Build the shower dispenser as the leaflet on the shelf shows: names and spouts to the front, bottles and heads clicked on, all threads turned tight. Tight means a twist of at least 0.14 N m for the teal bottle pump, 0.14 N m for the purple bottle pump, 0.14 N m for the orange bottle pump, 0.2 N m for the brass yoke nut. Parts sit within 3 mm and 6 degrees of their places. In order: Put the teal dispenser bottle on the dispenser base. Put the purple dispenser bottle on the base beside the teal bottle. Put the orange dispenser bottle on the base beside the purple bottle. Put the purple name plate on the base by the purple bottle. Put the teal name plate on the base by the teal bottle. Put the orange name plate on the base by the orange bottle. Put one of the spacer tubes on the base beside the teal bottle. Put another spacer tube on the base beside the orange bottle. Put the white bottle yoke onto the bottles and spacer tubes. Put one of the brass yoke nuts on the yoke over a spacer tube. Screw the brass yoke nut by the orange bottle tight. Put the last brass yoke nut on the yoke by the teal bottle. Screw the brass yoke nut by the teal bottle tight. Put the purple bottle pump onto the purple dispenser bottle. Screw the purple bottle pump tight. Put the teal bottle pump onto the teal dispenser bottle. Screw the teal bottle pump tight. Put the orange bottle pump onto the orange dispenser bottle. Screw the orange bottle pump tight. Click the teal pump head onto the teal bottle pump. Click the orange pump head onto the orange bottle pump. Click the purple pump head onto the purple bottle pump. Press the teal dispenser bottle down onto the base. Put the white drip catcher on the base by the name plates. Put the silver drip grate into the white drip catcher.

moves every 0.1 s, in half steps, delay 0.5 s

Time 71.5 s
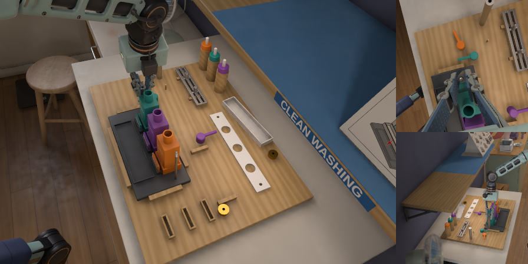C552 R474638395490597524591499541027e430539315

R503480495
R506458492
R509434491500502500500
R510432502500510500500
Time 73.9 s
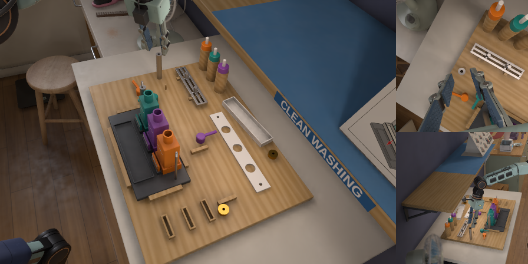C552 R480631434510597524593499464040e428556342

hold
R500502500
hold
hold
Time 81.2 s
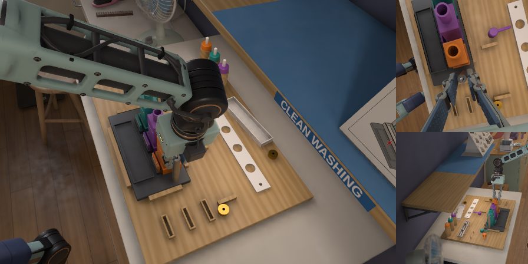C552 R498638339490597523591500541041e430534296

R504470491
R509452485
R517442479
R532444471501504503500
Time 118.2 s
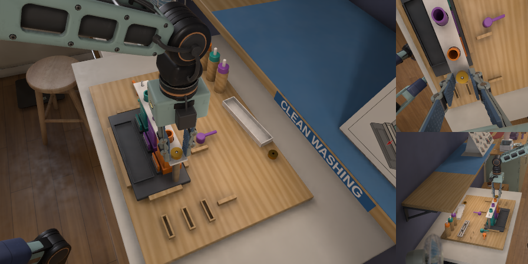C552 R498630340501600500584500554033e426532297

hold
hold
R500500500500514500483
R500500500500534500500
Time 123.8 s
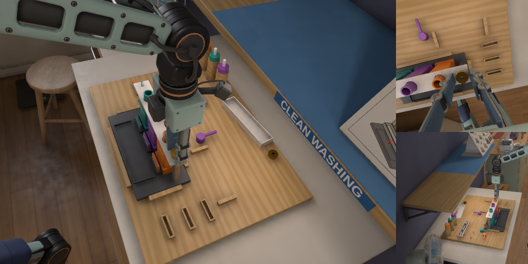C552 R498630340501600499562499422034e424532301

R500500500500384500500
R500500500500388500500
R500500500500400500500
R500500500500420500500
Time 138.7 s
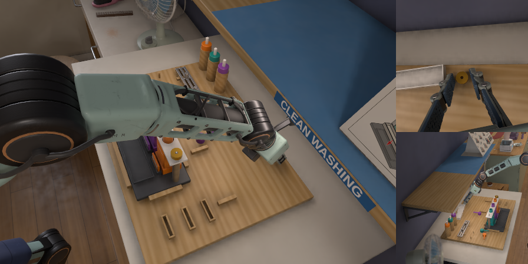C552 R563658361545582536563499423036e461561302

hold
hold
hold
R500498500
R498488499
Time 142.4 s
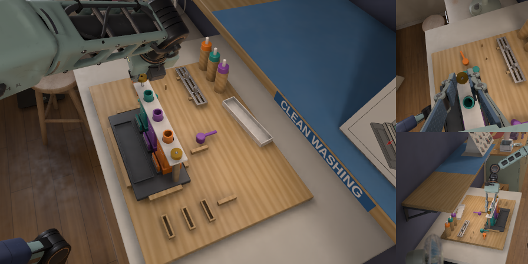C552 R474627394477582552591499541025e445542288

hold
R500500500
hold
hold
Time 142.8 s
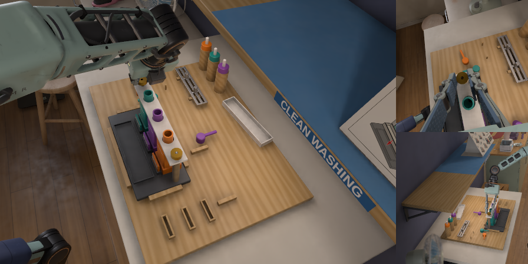C552 R474629394477582552591499541025e445543288

hold
hold
hold
R500500500500500500510
R500500500500500500509
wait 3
R502500501490474493500
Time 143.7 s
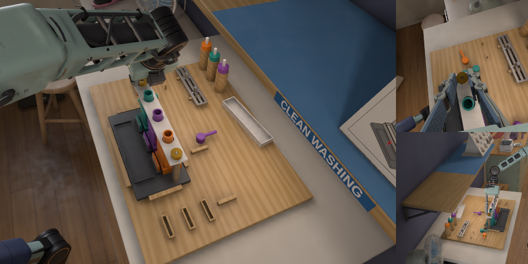C552 R474630394477582552591499541025e446543288

R501500503475436484500
R501504507465416470500
R498504508462412458500
R496500505470412451500
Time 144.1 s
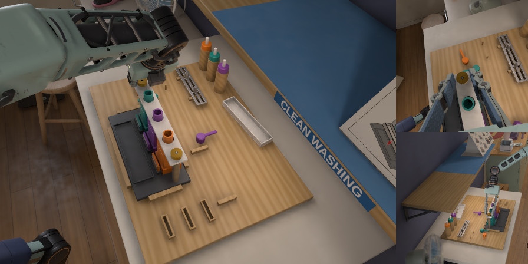C552 R474630394477582552591499541034e446543288

R494502504479412450500
R497500501488412459500
R497500501496412476500
R500500500501410489500
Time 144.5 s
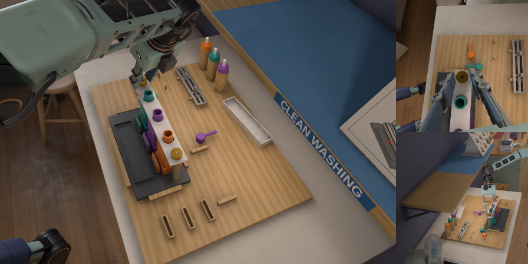C552 R474630395476595518555499583034e450550306

R500500500502412496500
R500500500500440500500
R500502500500474500500
hold
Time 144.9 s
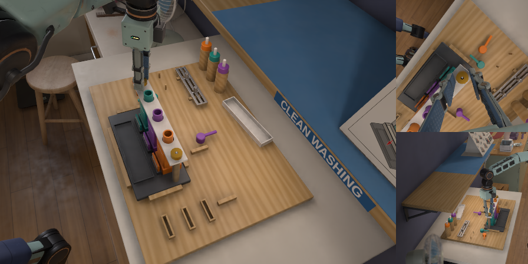C552 R474630396499600500500500600034e445549314

hold
R500500500499516502482
R500500500499536502500
R497500501500568500500e489492504
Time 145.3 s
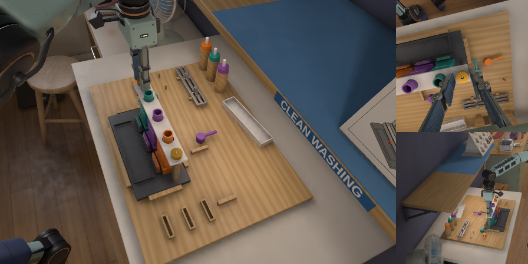C552 R474630396501600500450501586034e447550312

R498500499500600500500
R500500500500614500500
R500500500500616500500
R498500499500618500500
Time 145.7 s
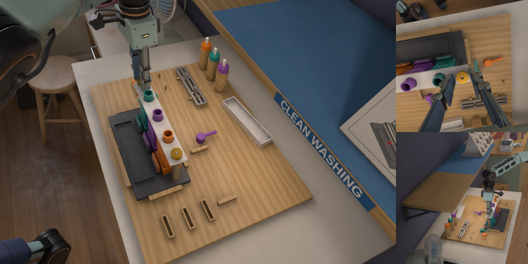C552 R474630396501600500457501590029e447549313

R498500499500618500500
R498500499498618499500
R498500499498616499500
R498500499500618500500e482494509
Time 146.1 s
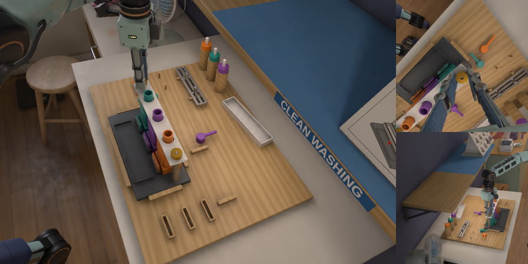C552 R473630396501600500528500596025e442546315

R498500499500618500500
R498500499500616500500
R498500499500616500500
R498500499500618500500
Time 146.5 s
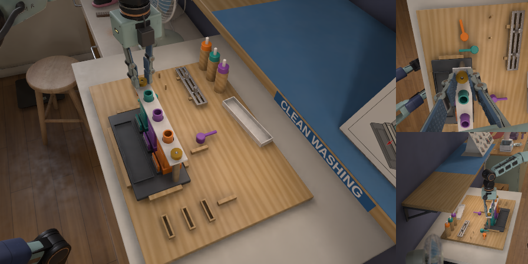C552 R473630396501600500592499539025e436544318

R498500499499618502500
R498500499499616502500
R498500499500616500500
R498500499500616500500
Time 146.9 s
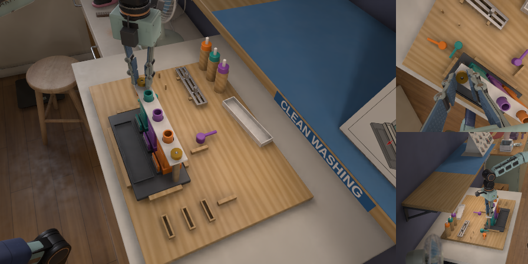C552 R473630396501600500589499454025e432542320

R498500499500618500500
R498500499500616500500
R498500499500618500500e488498507
R498500499500618500500
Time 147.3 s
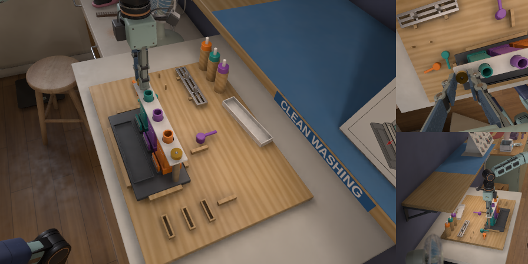C552 R473630396501600500521500402025e427542323

R498500499500616500500
R498500499500616500500
R498500499500614500500
R498500499499600502500
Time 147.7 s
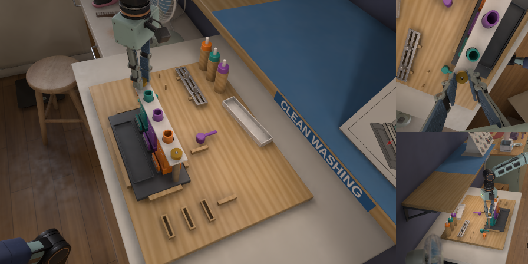C552 R473630396501600500429501430025e424541325

R500500500499580502500
R500500500498546499500
R500500500500516500500
R500500500500502500500
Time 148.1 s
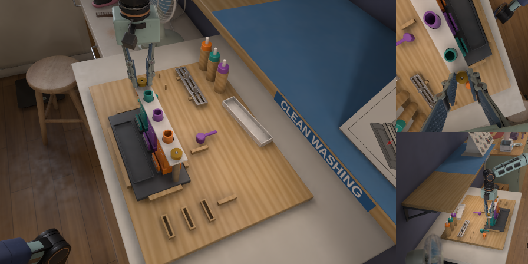C552 R473630396501600501400501509025e420541328

hold
R500500500500496500510
R498500499500482500509
R498500499498460499500
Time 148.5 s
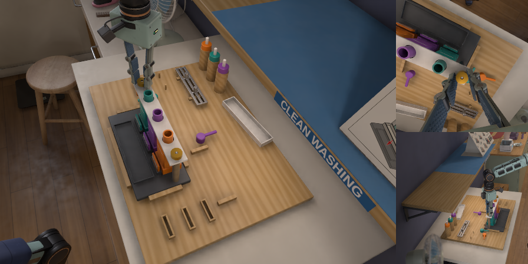C552 R473630396501600500411501545025e418541329

R500498500500430500500
R502500501500404500500
R503500499500392500500
R500500500500390500500
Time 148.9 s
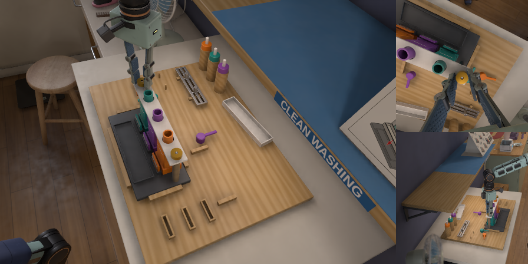C552 R473630395501600500408501540034e419541329

R500498500500388500500
R500498500500388500500e523500484
R500500500499390502500
R500502500499388502500
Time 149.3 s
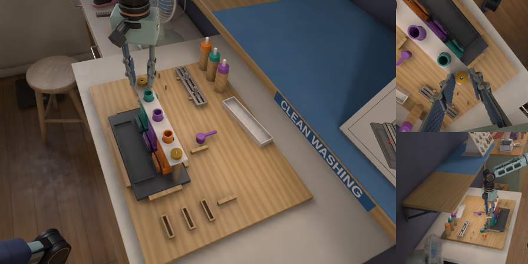C552 R473630395501600500401501486034e421541327

R500500500500388500500
R500500500500388500500
R500500500500388500500
R500500500500390500500
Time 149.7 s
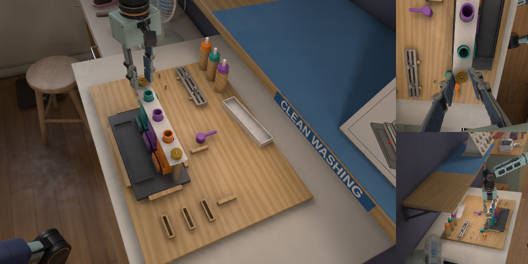C552 R473629396501600500444501417034e425541324

R500500500500388500500
R500500500499388502500
R500502500499390502500
R500500500500390500500e525508485
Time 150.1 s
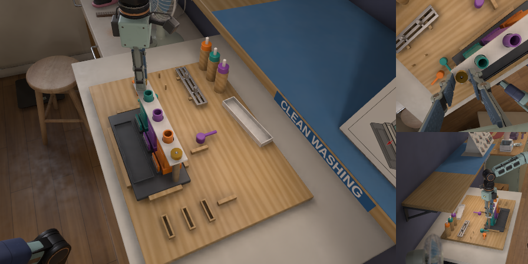C552 R473630396501600500524499403034e429542322

R500500500500388500500
R500500500500390500500
R499500502500388500500
R500500500500390500500
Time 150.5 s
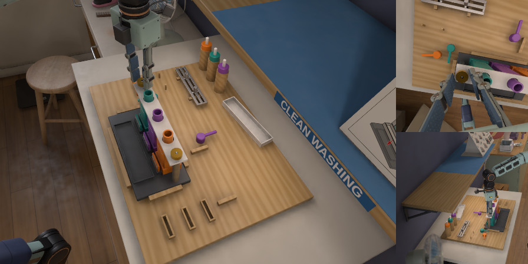C552 R473630396501600500588499453034e433543320

R500502500500390500500
R500502500500388500500
R500500500500388500500
R500500500500392500500
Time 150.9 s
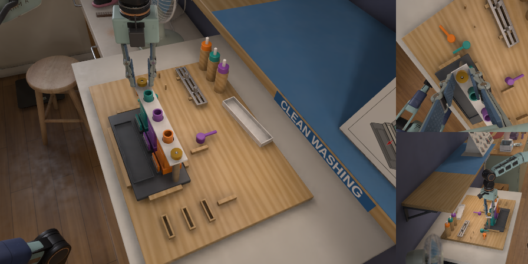C552 R473630396501600500590499544034e437544317

R500500500500406500500e526516488
R500500500500426500500
R501500498500456500500
hold
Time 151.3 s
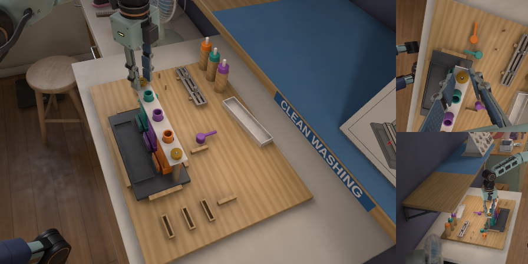C552 R473630396501600500537500593034e442547315

hold
hold
R501500503499514502482
R501500503499534502500
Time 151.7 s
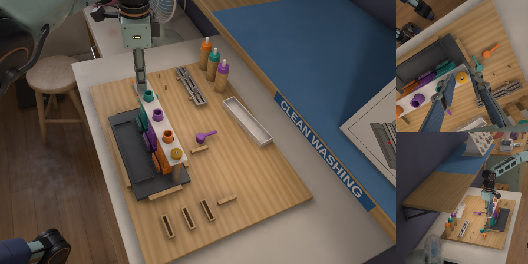C552 R473630396501600500474500597034e446549313

R499500502500566500500
R498500499500596500500
R498500499500610500500
R498500499500612500500
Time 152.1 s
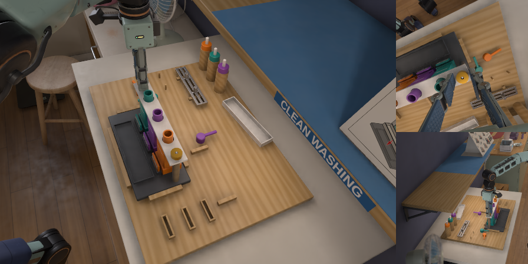C552 R473630396501600500476500597032e446549313

R497500501500610500500
R497500501498612499500
R497500501498614499500
R498500499500612500500e483492508
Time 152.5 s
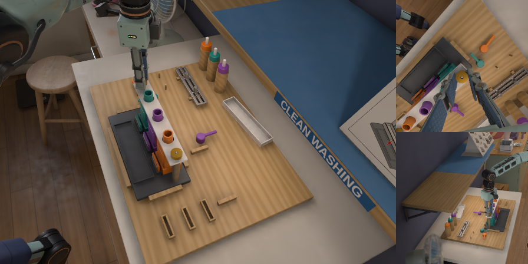C552 R474630396501600500529500596025e442547315

R498500499500612500500
R498500499500612500500
R498500499500612500500
R498500499500612500500
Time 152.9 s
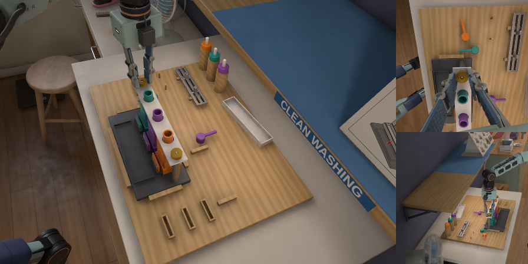C552 R473630396501600500594499533025e436544318

R498500499500612500500
R500500500500610500500
R500500500500612500500
R500500500500612500500
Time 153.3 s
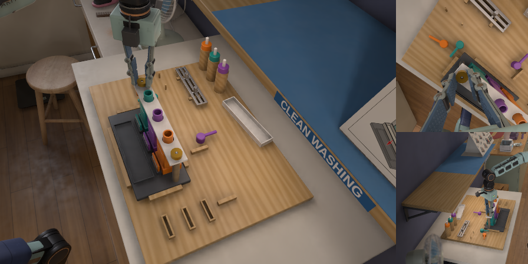C552 R473630396501600500592499461025e432543320

R498500499500612500500
R498500499500612500500e489498508
R498500499500612500500
R498500499500612500500
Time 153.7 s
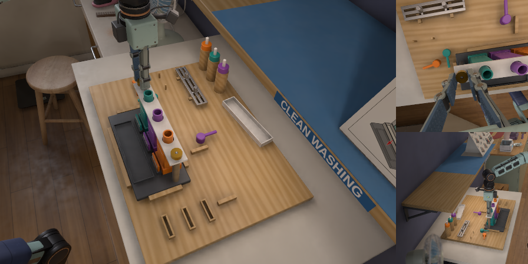C552 R473630396501600500533500405025e428542323

R498500499500614500500
R498500499500612500500
R498500499500610500500
R498500499500608500500
